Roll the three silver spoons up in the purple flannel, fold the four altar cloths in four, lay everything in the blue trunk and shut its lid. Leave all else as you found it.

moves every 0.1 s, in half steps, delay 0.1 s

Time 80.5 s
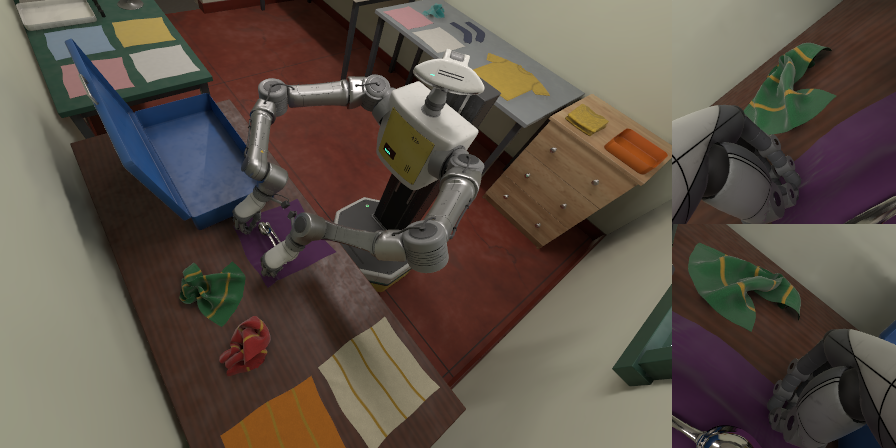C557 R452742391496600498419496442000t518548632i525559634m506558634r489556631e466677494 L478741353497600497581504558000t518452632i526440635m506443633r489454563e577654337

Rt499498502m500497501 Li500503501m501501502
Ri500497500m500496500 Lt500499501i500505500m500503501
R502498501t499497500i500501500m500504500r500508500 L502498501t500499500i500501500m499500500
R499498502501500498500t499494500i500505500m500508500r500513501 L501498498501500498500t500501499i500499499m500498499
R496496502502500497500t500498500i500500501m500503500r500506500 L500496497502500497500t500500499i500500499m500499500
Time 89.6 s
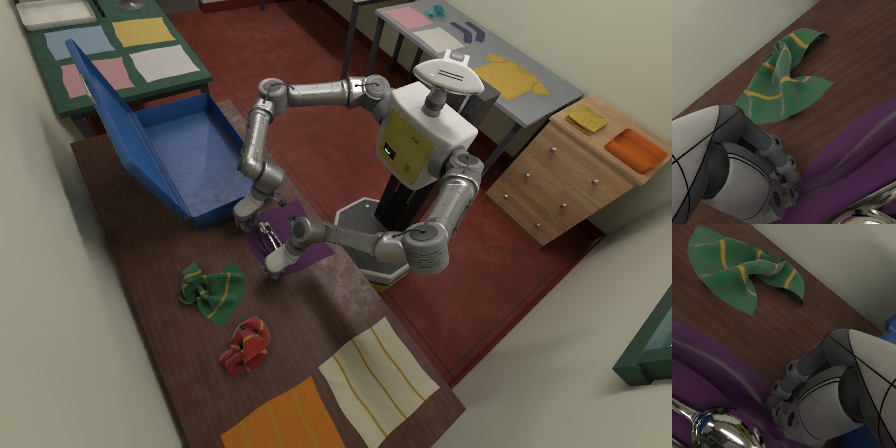C557 R452744394502600502419503442000t520555630i528559635m506551631r488553632e465677495 L480744353502600502581498558000t518452632i527439635m507444633r489454560e577655337

R502488501t502520488m500498499 L503486502t503473486
R502488501t501519489i492483492r500499500 L502486501t503473486
R502488501t501517490i491486493m500498499 L502486501t503473486m498512494
R502490501t501516491 L502490501t503473486
Rt501516490i491485493 Lt503473486
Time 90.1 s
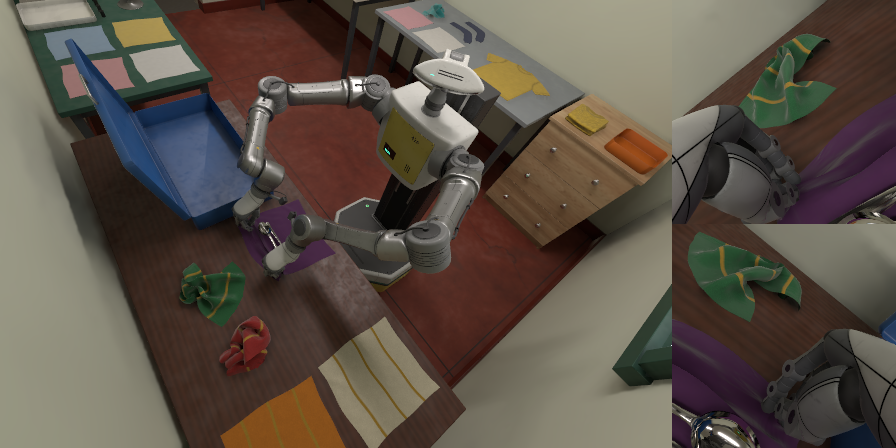C557 R453741394502600502419503442000t520559628i529557635m506550631r488553632e465676495 L481741353502600502581498558000t518451632i525439635m505445633r489454560e578653337

Rt501516491i493481492r500503500 Lt503473486i497518492
Rt501517491i493479491 Lt503474486i497519492
R502496501t502509494i494485494m500500501 L502496501t502479489i497516493m502505497
R503492502t500501499i493493498m500502502 L503492502t501483492i497514495m502503499
R505488504t499493502i495497500m500504503 L505486504t501486494i497513496m502502499
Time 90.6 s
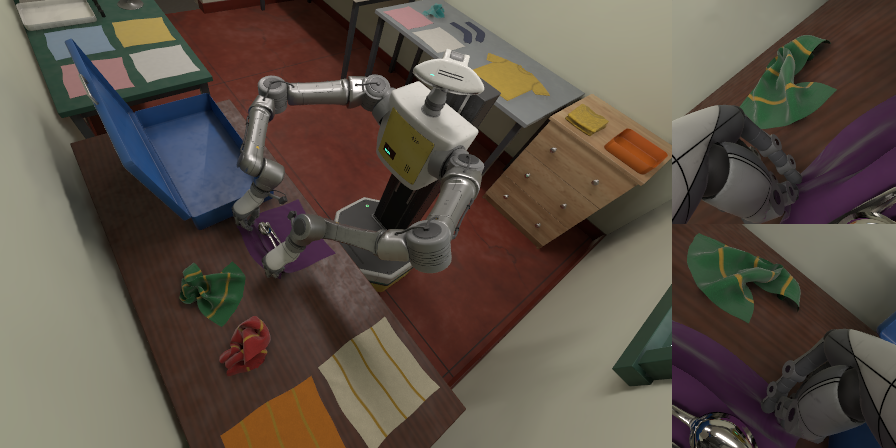C557 R453740394502600502419503442000t520559628i530557635m506550632r488555632e465675495 L481740353502600502581498558000t519450632i526438636m505449632r489454560e578653337

R505486504t498487504i497499501m500505503 L506486502t501488495i497512496m501502499
R505486504t498489502i498498500 L506486502t500489496m500501500
R504488501t498490502 L505486504t500490496i497511496m500501500
R504488501t499495501 L505486504t500491496
R505488504 L505488504t500492496
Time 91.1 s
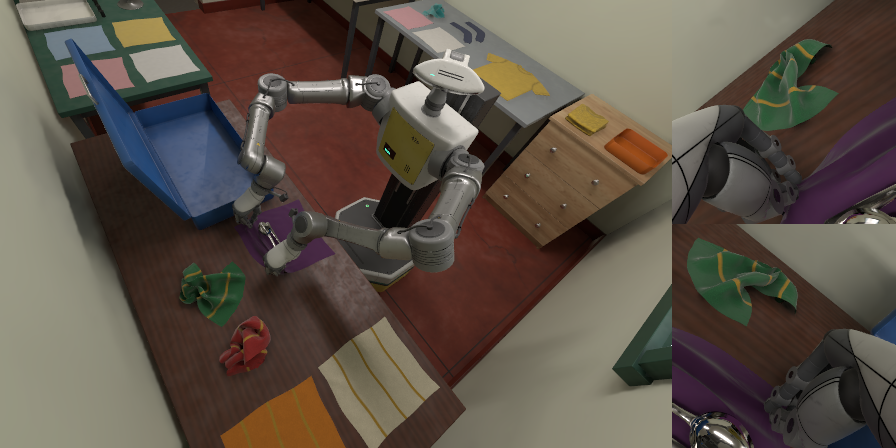C557 R453737395502600502419503442000t518546631i527556636m506555635r488556632e465674496 L481737354502600501581498558000t519450632i526438636m506448632r489454560e579651337

R505488504 L503490502t500492497m501500500
Lt500492497i498510496
L502496501t500492497
Rt500502500i500499500 Lt500493497
Rt501508498i499497499m500499499 Lt500493497
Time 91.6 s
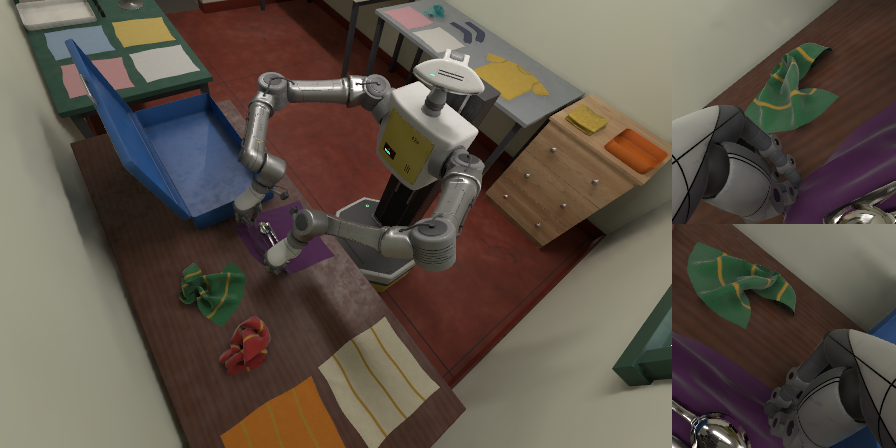C557 R454736395502600502419503442000t518545632i526556636m506555635r488556632e465673496 L482736354502600501581498558000t519449632i527437636m506448632r489454560e580650337

Lt500493498
Rt500499500i499500500m500501500 Lt500493498
Lt500493498
Ri500499500 Lt500494497
Rt500501500i501501500 Lt500494497
